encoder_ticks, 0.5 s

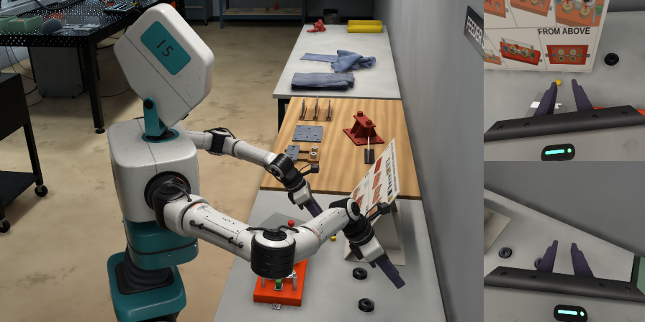R joints 94 65 -102 103 -121 61 60, 591 -380 161, 56 -13 -82, -21 -98 0, 34. L joints 66 25 -79 93 -137 69 51, 591 39 87, 52 -18 -83, -33 -95 0, 38. Torso joints 409. Base. Camera -121 -1372 1059, 26 87 -43, 95 -31 -3
3113,2786,888,3216,672,2739,2735,34,2802,2328,1151,3107,489,2838,2630,38,409,0,0,2048

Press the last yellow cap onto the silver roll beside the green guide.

3113,2785,888,3216,672,2739,2735,34,2785,2326,1150,3025,492,2770,2577,38,409,0,0,2048
